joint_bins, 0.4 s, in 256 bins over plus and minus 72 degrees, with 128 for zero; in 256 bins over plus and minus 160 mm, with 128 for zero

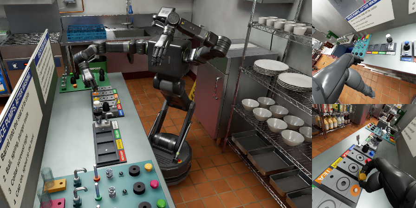R joints 87 65 -82 87 117 -67 -29, 483 -302 1002, -18 15 -97, 64 77 0, 18, tips 14 31 124, 24 64 125, 6 64 125, -10 43 56, -22 42 51. L joints 129 43 -83 103 92 -97 60, 438 165 1274, 0 0 -100, -100 0 0, 96, tips 15 12 123, 21 -106 124, 4 -106 125, -13 -107 122, -28 -104 102. Torso joints 305. Base. Camera 1510 761 1705, -75 -43 -50, -50 86 2

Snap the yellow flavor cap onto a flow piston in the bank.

125 117 128 119 125 132 128 9 128 128 128 128 128 128 128 128 128 128 128 128 128 128 128 128 128 128 128 128 128 128 255 128 128 128 128 128 128 128 128 128 128 128 128 128 128 128 128 128 128 128
